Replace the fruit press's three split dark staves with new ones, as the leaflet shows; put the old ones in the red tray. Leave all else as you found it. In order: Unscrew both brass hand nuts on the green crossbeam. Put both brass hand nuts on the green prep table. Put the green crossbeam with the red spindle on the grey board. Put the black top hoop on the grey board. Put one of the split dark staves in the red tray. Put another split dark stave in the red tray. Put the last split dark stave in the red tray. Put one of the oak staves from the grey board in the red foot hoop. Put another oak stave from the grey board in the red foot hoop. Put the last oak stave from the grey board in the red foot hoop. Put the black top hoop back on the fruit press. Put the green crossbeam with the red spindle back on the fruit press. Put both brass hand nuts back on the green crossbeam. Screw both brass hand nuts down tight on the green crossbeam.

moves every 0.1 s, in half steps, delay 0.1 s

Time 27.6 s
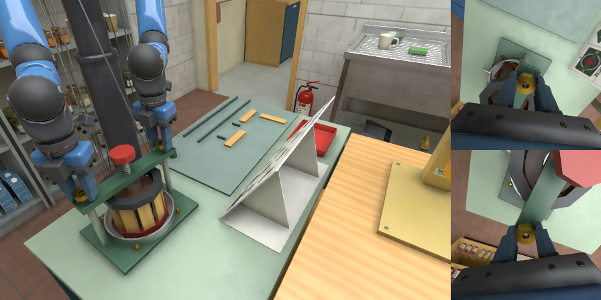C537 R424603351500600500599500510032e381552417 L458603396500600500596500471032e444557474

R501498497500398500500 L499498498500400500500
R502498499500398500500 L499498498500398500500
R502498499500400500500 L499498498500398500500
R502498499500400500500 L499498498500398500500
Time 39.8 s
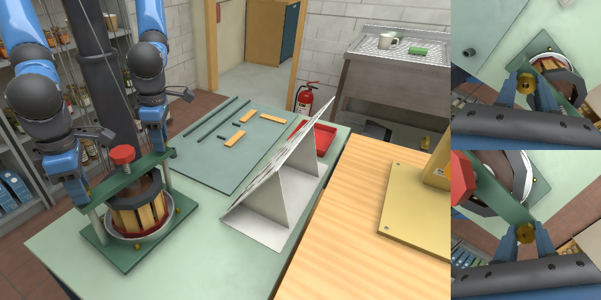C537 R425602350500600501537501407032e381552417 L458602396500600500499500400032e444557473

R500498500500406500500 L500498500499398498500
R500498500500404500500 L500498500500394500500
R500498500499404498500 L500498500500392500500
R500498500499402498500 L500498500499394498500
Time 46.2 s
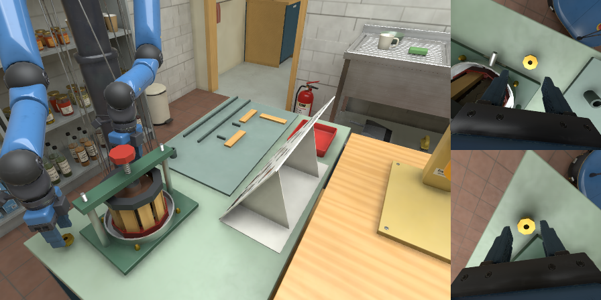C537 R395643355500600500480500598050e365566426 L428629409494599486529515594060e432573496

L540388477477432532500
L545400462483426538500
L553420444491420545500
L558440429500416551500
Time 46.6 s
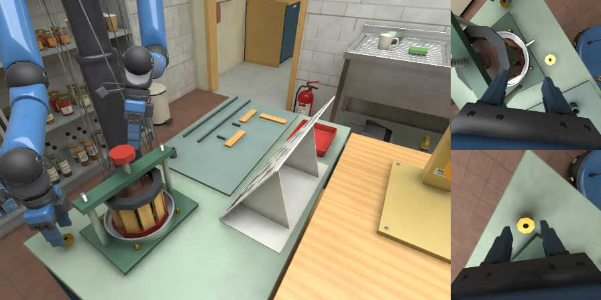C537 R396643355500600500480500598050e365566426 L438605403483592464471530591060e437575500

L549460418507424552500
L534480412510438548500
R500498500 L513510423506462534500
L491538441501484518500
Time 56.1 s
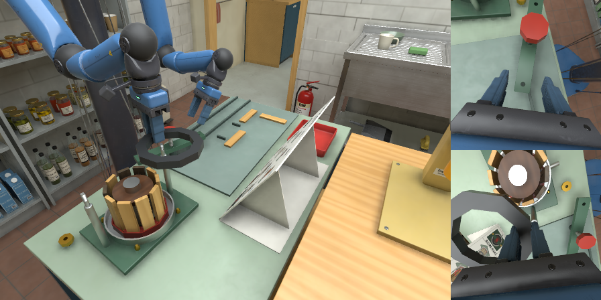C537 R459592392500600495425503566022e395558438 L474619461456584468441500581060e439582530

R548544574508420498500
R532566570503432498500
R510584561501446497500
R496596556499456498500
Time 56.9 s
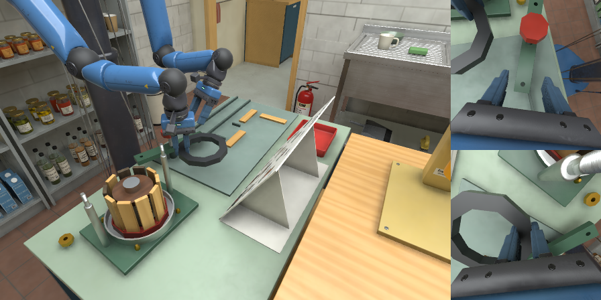C537 R467627419500600500402500481022e395563451 L474619461456584468441500581060e439582530

R493588532500474500500
R497574518499488498500
R499554505
R498536501501500497500
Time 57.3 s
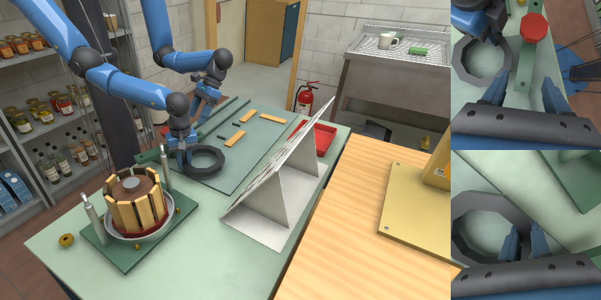C537 R466646425499600500407499464022e395564453 L474619461456584468441500581060e439582530

R500516500
hold
hold
hold
hold
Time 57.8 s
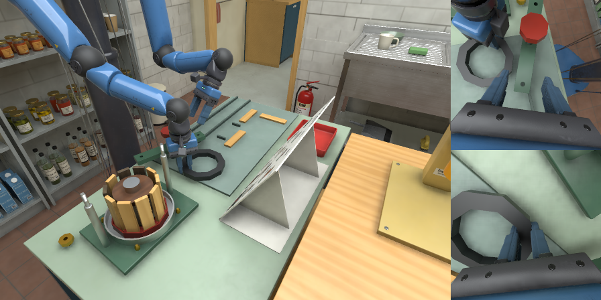C537 R466649425500600500407500464022e397563453 L474619461456584468441500581060e439582530

hold
R500500500
hold
hold
R500502500500500500520
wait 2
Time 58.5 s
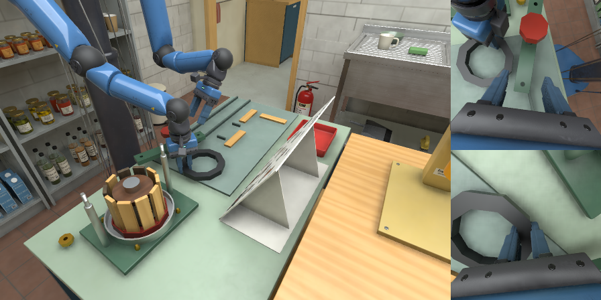C537 R466649425500600500407500464022e397563453 L474619461456584468441500581060e439582530

hold
hold
hold
R497482499
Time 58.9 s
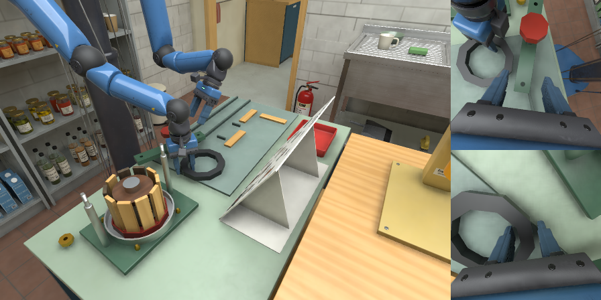C537 R466650425500600500407500464042e397563453 L474619461456584468441500581060e439582530

R495448499
R475424496494496506500
R447412492485490514500
R424416496482488517500
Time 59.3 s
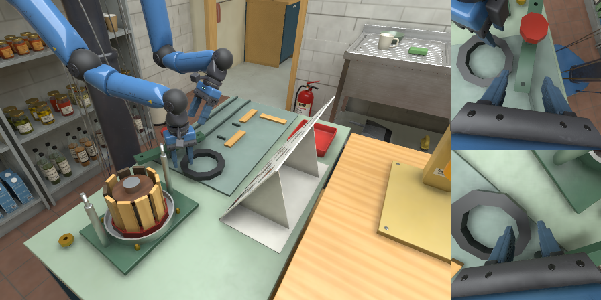C537 R464639425498600498407498463042e392567455 L474619461456584468441500581060e439582530

R407430508488492514500
R395450522496498509500 L491494484502502496462
R390474534504504502500 L476488459502508492500
R389500540508506498500 L464480435502512487500
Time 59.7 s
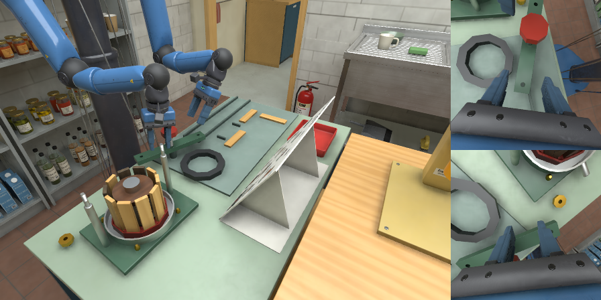C537 R445624426490599489410486459042e376576461 L473619460457585469442500581060e439582530

R390522537510506494500 L455474420504516484500
R398546532509506492500 L450472411503518482500
R410568528509504492500 L448472408503518482500
R426570520508504493500 L451474408505520481500
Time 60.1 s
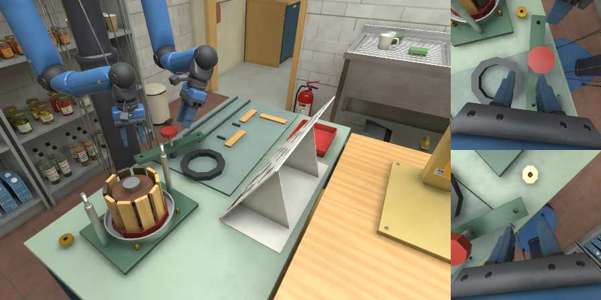C537 R421628435495600495408494462042e352582470 L464614443464590476452504588031e442581522

R443560513505504492500 L455478408503522477500
R464542510 L459482406504526475500
R484518505502502499500 L458484404504528472500
L458486402505530469500
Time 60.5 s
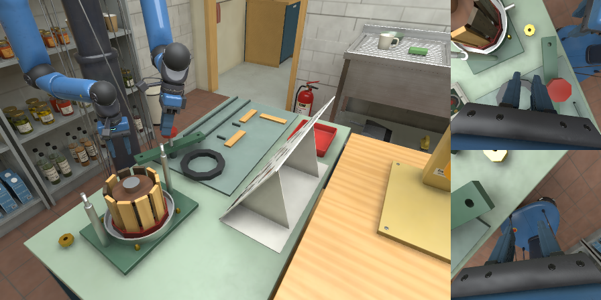C537 R408641438500600500407500464042e338582477 L453609422477596485470508595022e443576504

L463490401506530471500
L469498407509526476500
L474510413511520484500
L482520430511514491500
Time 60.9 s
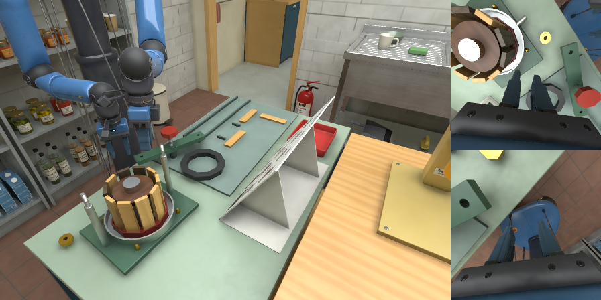C537 R408642438500600500406500465042e338582477 L444608400496600494493506600022e438565482

L491528457507508496500
L498534480
L501538495
L503532501500500500486
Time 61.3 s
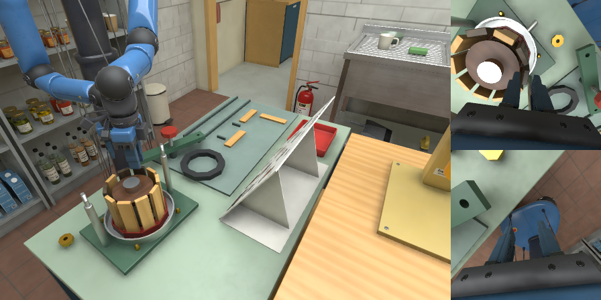C537 R407642438500600500406500465042e338582477 L441614389500600500501500600022e437554469

L501516502500500500500
L500504500
hold
hold
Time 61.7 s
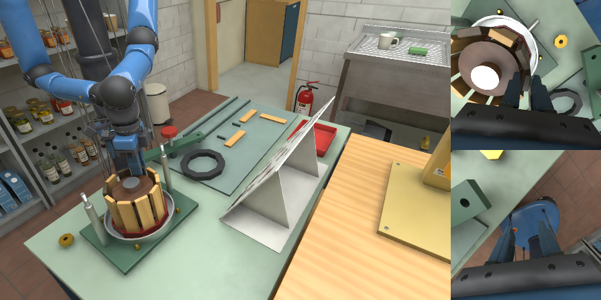C537 R408642438500600500406500465042e338582477 L441618389500600500501500600016e437553469

hold
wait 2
L500476500
L500456504
L500464523
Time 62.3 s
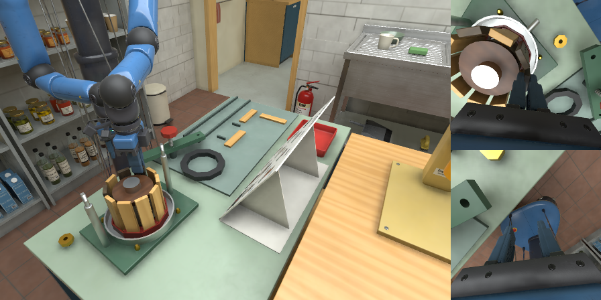C537 R408642438500600500406500465042e338582477 L441616389500600500501500600009e437554469

L504482546500504500500
L527490565501522495500
L554492573506542490500
L577494580508560486500
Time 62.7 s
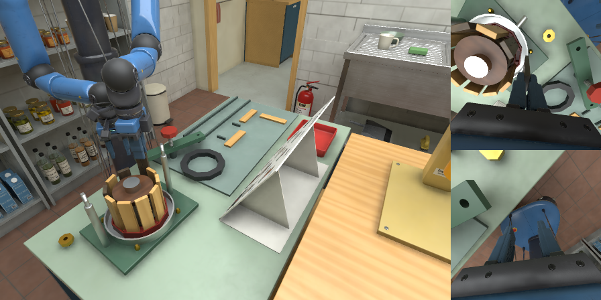C537 R407642438500600500406500465042e338582477 L444610398502600500508500600009e437562477

L593492582511572484500
L600492583515578482500
L603494581519580482500
L604496578522580482500
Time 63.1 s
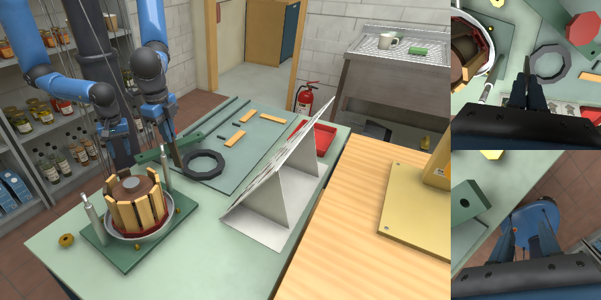C537 R408642438500600500406500465042e338582477 L463608416514599503556490582009e441570490

L606496574525582483500
L611500570530584484500
L613502566533584485500
L615502565535584484500
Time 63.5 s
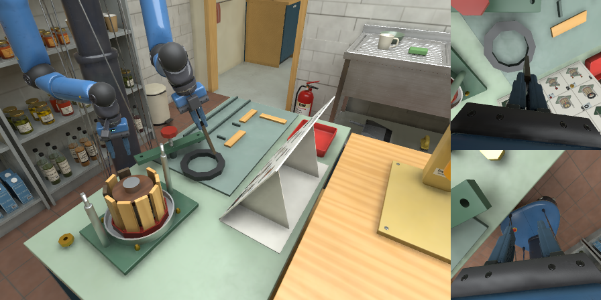C537 R408642438500600500406500465042e338582477 L487608432529595507590470531009e445575500

L615500562539582484500
L614500563543580486500
L615502562546578487500
L618504558548578488500
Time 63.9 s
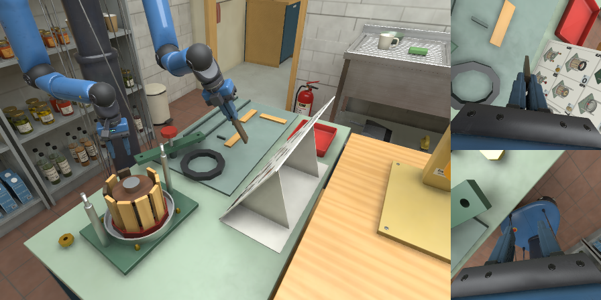C537 R408642438500600500406500465042e338582477 L512608446544589510585462464009e448577507

L619506556551576488500
L620508550553574487500
L620512543549570489500
L621516536532562495500
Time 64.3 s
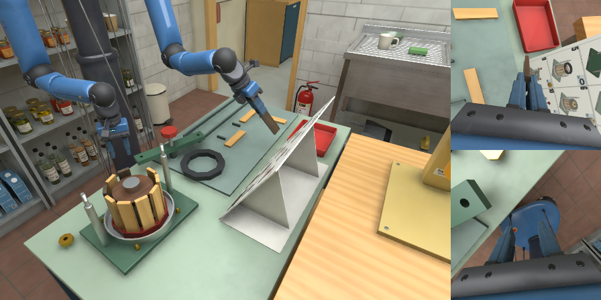C537 R408642438500600500406500465042e338582477 L538610458558580513545481413009e453576511

L620520527516556500500
L619524521510554501500
L618526514507552500500
L601522510504542500500
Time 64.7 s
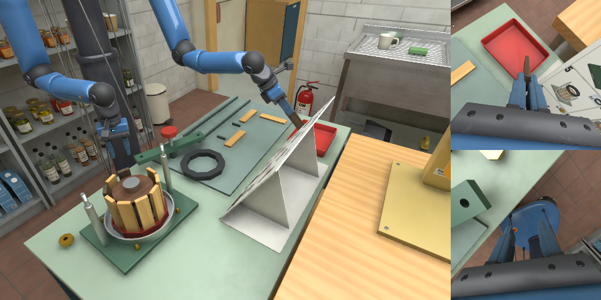C537 R408642438500600500406500465042e338582477 L564614464562579499503497400009e464574512

L576516507503532498500
L540508502501520497500
hold
L500498500
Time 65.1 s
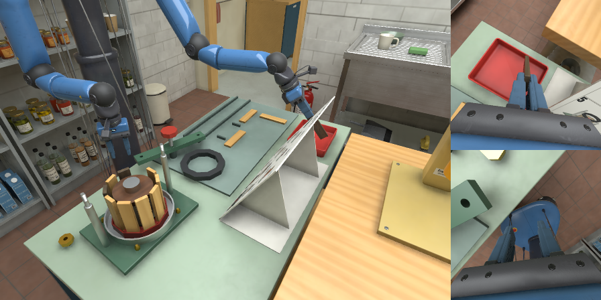C537 R408642438500600500406500465042e338582477 L581619465560579486478500402009e475568512

hold
L501504502
L502522499
L500540500
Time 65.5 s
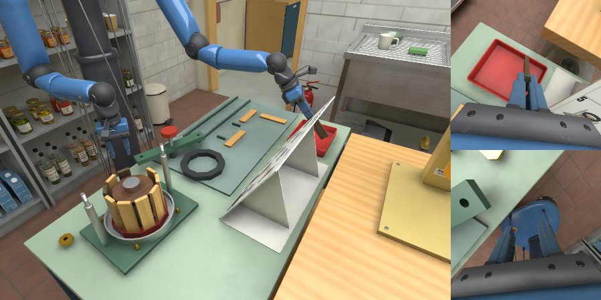C537 R407642438500600500406500465042e338582477 L581619466561578486478500402009e475568512

L489546502
L477544504
L467540508
L464540510
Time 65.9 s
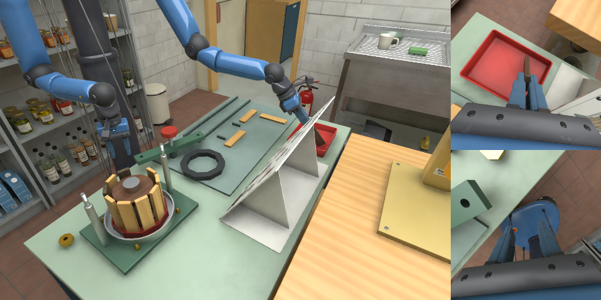C537 R408642438500600500406500465042e338582477 L579628466561578486478500402010e474569512

L472548507
L483552503
L493552500
L500548500
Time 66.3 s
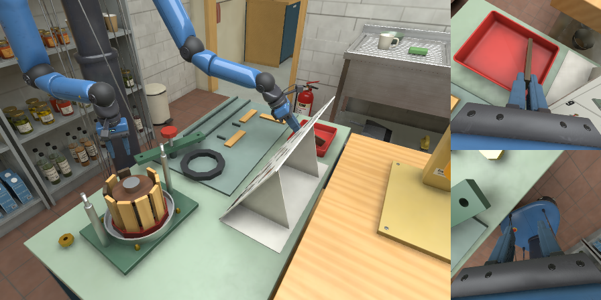C537 R407642438500600500406500465042e338582477 L573637467561578486478499402010e470571514

L500528500501500502500
hold
hold
hold
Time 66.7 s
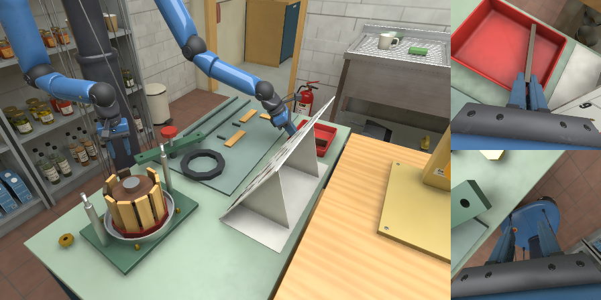C537 R408642438500600500406500465042e338582477 L573644467561578486478500402009e472570513

L500500500501500502508
hold
hold
hold
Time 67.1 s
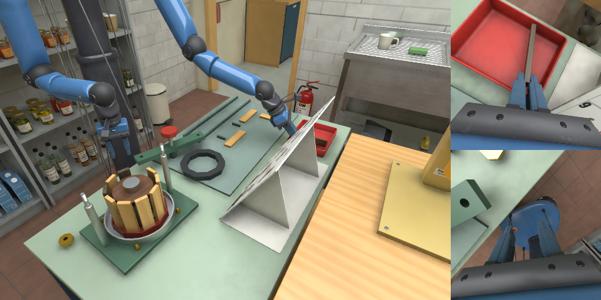C537 R408642438500600500406500465042e338582477 L573644467561578486478500402009e472570513

hold
hold
L500494500
L492468502
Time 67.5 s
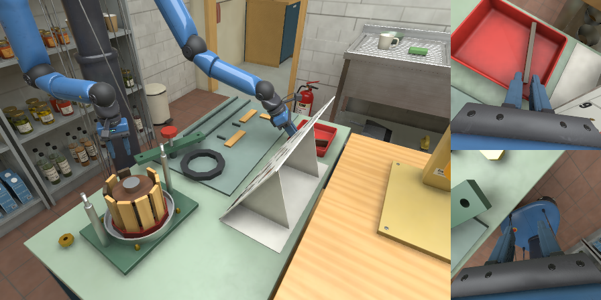C537 R408642438500600500406500465042e338582477 L573644467560579486478500402017e472570513

L476440503498496501500
L445436502488480512500
L416444499478464522505
L397456482477460525500
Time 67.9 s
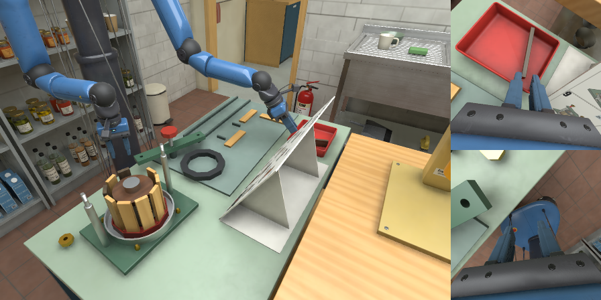C537 R408642438500600500406500465042e338582477 L567634468558580487485496401017e465574516

L389464465484466524500
L391472453491476519500
L393478445493484516500
L393478440495488515500
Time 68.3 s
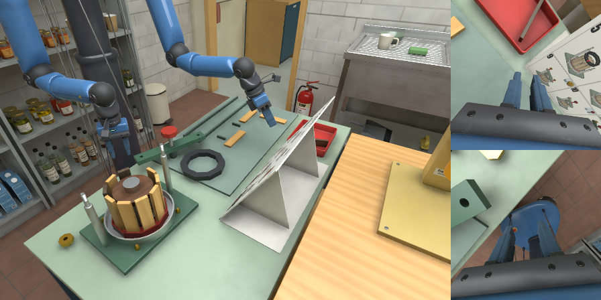C537 R408642438500600500406500465042e338582477 L543625461547588490511482402022e454578518

L391478441496488514500
L393476440496488514500
L392476438496488514500
L392476438496488514500
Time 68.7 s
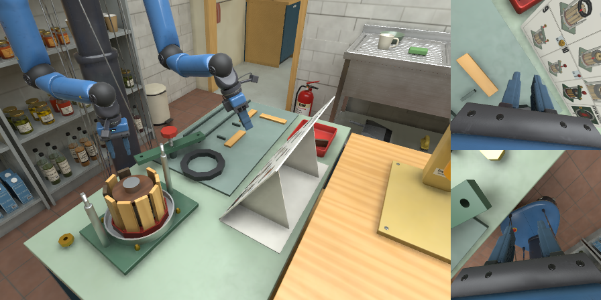C537 R408642438500600500406500465042e338582477 L519620448539591491522481404022e448579516

L393478440496488514500
L393478440496488514500
L390476439497488515500
L390476439497488515500
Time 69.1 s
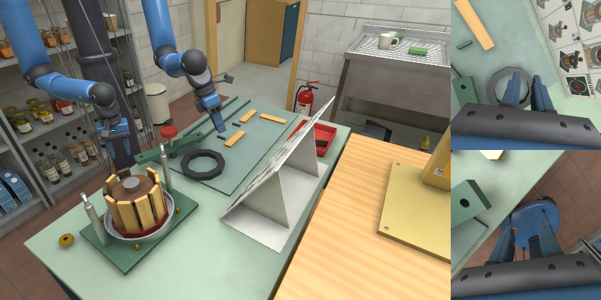C537 R408642438500600500406500465042e338582477 L495615435531595491532481407022e444578511

L392476438497488515500
L392476438499488514500
L392478438499488514500
L396484434499488514500
